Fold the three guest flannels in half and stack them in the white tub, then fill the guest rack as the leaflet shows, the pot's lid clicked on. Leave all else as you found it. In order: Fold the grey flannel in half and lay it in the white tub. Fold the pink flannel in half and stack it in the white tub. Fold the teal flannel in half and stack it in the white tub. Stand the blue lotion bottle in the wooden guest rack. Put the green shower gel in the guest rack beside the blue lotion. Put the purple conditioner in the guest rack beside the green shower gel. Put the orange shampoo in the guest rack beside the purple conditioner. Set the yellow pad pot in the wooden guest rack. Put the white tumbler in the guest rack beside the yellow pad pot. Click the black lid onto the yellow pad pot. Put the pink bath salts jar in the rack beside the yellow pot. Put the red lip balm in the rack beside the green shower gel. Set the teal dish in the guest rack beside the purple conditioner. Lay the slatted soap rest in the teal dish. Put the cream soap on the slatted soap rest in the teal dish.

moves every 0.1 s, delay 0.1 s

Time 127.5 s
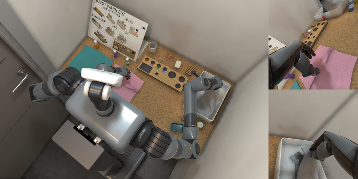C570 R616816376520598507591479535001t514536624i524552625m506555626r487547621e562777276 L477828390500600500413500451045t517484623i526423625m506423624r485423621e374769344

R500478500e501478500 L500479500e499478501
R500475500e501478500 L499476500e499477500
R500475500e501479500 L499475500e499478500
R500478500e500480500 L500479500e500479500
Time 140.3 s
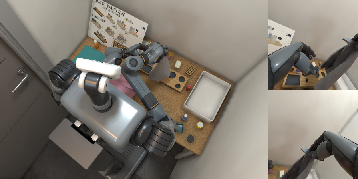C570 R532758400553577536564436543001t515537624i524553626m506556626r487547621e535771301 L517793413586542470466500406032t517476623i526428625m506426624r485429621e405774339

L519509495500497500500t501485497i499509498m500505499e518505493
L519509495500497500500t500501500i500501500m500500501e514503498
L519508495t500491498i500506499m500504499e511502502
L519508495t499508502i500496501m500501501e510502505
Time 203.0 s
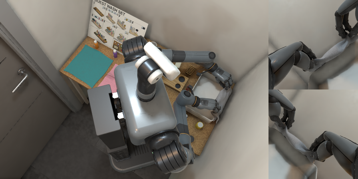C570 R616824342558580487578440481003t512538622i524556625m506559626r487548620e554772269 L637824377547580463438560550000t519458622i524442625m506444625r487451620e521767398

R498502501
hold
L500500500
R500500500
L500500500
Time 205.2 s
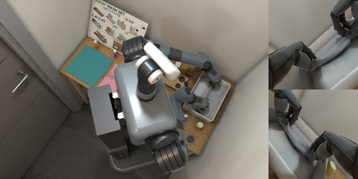C570 R603839351522597495595477480003t512537623i524555625m506558626r487548620e548774273 L624839386518597486424523561000t519459622i524442625m506444625r487451620e517764406

R490505507502500508500 L489505507506500507500
R490504506501500507500 L490504506505500506500
R491503505501500506500 L492503505504500505500
R494502504501500505500 L494503503503500503500
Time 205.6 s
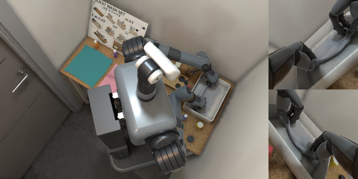C570 R598842354510599498598489481003t512537623i524555625m506558625r487547620e546774275 L619842389508599494423510562000t519459622i524442625m506444625r487451620e516763408

R496501502501500503500 L496502502502500502500
hold
R499500500500500501500
hold
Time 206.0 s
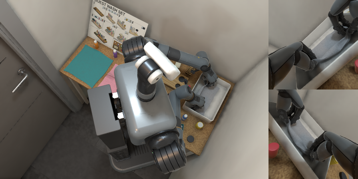C570 R596843355505600499598494480003t512537623i524555625m506558625r487547620e546774275 L617843390504600497422505563000t519459622i524442625m506444625r487451620e515763408

R500500500
hold
Rt508529487i499483492m500489495r500501500 Lt502475488i498519492m500509495r500498501
Rt506511496i500497498m500499498r499509501 Lt500493496i500506497m500499498r499491501
Rt505492500i501511500m500509499r498521502 Lt498512501i501492499m500489499r498480502
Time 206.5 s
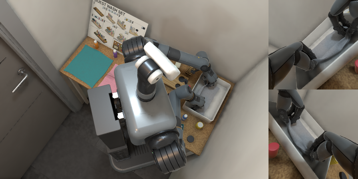C570 R596843355505600499598495480004t512537623i524555625m506558625r487550620e546774275 L617843390504600497422506563000t519459622i524442625m506443625r487449621e516763408

Rt505486501i501515500m500512499r498517501 Lt498517501i501488499m500487499r499484500
Rt504484501i501515500m500512500r499510500 Lt498519502i501487500m500488500r499491499
Rt501490501i501508500m500506500r499506500 Lt499511501i501493500m500494500r499495499
Rt500497500i500502500m500501500 Lt500504500i500498500
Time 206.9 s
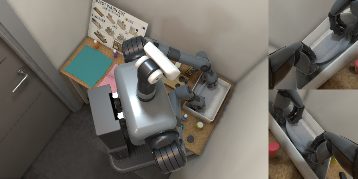C570 R596843355505600499598495480032t517523624i526571624m506571624r486567621e546774275 L617843390504600497422506563031t516477624i526429625m506429624r486433621e516763408

Rt499501500 Lm500501500
Lt500499500
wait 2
R499497501 L498496501
R498493501 L497493502
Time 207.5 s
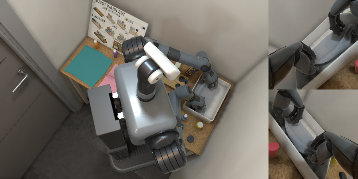C570 R596843355505600499598495480030t517523624i526570624m506570624r485570621e546774275 L617843390504600497422506563030t517477624i526430624m506430624r485430621e516763408

R496489502500499500500 L496489503
R496486502 L496486502
R496482503500498500500e503500496 L496483502
R496480502500498500500 L496481502
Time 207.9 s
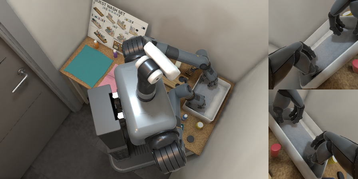C570 R594837356505600499598495482030t517523624i526570624m506570624r485570621e546774274 L615837391505600497422506563030t517477624i526430624m506430624r485430621e512762411

R498480501500498500500 L497480502500500501500
R499480501500498501500 L499480501
R500480501500497501500 L500480501501500501500
R500480500500497501500 L500480500
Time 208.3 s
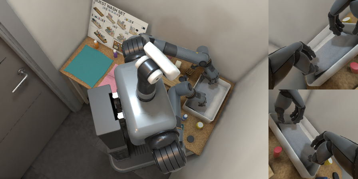C570 R593828357504600500599496485030t517523624i526570624m506570624r485570621e546774272 L614829392504600497422505563030t517477624i526430624m506430624r485430621e509760415

R501479499500497501500 L501479499501500501500
R501479499500497502500 L501479499501500502500
R501480499500497502500 L501479500
R501480499500497501500e506499497 L501480500501500501500
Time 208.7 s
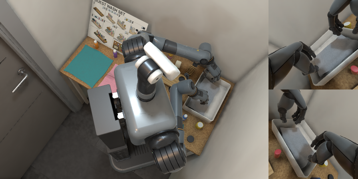C570 R593821356502600500599498489030t517523624i526570624m506570624r485570621e547775271 L614821391502600499422503563030t517476624i526430624m506430624r485430621e509758416

R501482500500497501500 L501482499
R501485500500498501500 L501485499500500501500
R501489500500499501500 L501489500
R501493499500499501500 L501493500500500501500
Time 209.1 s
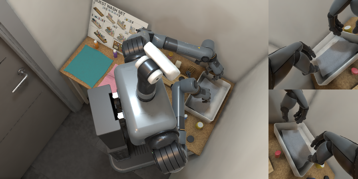C570 R594813356501600500600499493030t517523624i526570624m506570624r485570621e548774270 L615813391501600500422501563030t517476624i526430624m506430624r485430621e509756419

R500496500 L500496500
hold
hold
hold
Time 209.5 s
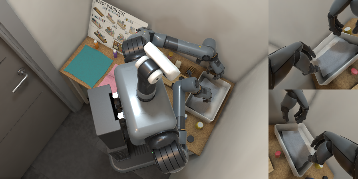C570 R594811356500600500600500494030t517523624i526570624m506570624r485570621e549774270 L615811391500600500422500563030t517476624i526430624m506430624r485430621e510756419

B498500503
B491500513
B482500528
B472499543
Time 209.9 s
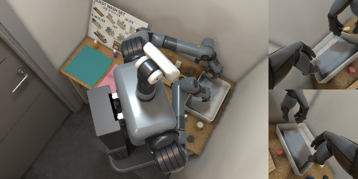C570 R591811358499600500600501496030t517523624i526570624m506570624r485570621e548774270 L612812393500600500421500561030t517476624i526430624m506430624r485430621e507756419

B464498555
R495498500500499499500 L495498501 B457497564
R497499500 B452497569
L499499499 B449496573
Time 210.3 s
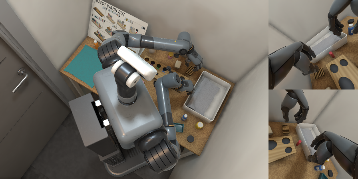C570 R561811369500600500599500517030t517523624i526570624m506570624r485570621e536774274 L574811408500600499410500544030t517476624i526430624m506430624r485430621e465756412

L500499498 B448496575
R500499499 B448496574
B451497568
B456497561
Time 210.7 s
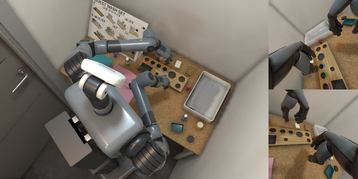C570 R525811374500600500592500538030t517523624i526570624m506570624r485570621e522774276 L529811414501600500403501524030t517476624i526430624m506430624r485430621e423756394

B462498553
B470498542
R503501500 L504501500 B479499528
B489499514
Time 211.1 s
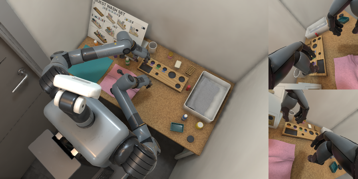C570 R505810373500600501587500550030t517523624i526570624m506570624r485570621e515774276 L503811414501600500401501511030t517476624i526430624m506430624r485430621e402756382

R504501501 L504501501
hold
hold
hold
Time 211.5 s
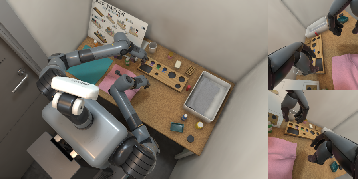C570 R504811372500600500586500551030t517523624i526570624m506570624r485570621e514774275 L503811413500600500400500510030t517476624i526430624m506430624r485430621e399756379

hold
R498500500500498500500t500497500i500503500m500503500r500503500 L494500498500497500500t500503500i500497500m500497500r500497500 B500500500
R498503502500496500500t500492500i501508500m500508500r499508500 L490502498500494500500t500508500i501492500m500492500r499492500
R498505503500494500500i501507500 L485505498500492500500i501493500
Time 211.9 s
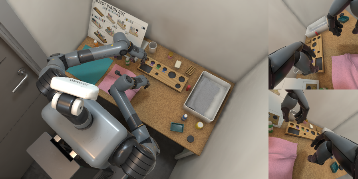C570 R503811372500600500585500552033t516522624i526572624m506572624r485572621e514774275 L501811413500600500400500507033t516478624i526428624m506429624r485429621e398756378

R496506504500492500500 L480506497500489500500
R494507504500491500500 L475507495500486500500
R493507504500490500500 L472507495500485500500
R494507505500489500500 L472508495500485500500
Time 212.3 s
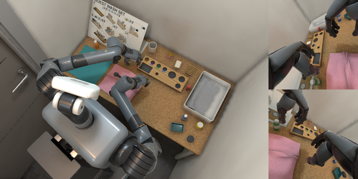C570 R501814374500600500577500564046t516516624i526578624m506578624r485578621e516774275 L490814411501600500401500486045t516484624i526422625m506422624r485422621e386758370

R495508505500490500500 L473509495501485500500
R495509505501490500500 L474509495500485500500
R495510505501490500500 L474509495500485501500
R494511505500490500500 L474511495500485501500
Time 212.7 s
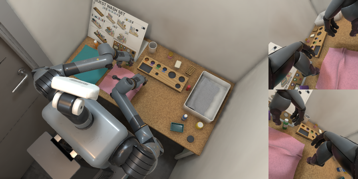C570 R499818377501600500566499575046t516516624i526578624m506578624r485578621e518773275 L478818409500600500407500464045t516484624i526422625m506422624r485422621e378760358

R494512505500490500500 L475512495500485500500
R495512506500490500500 L477514494500485500500
R495514506500491501500 L479515494500485501500
R494515506500491501500 L479515494501485501500
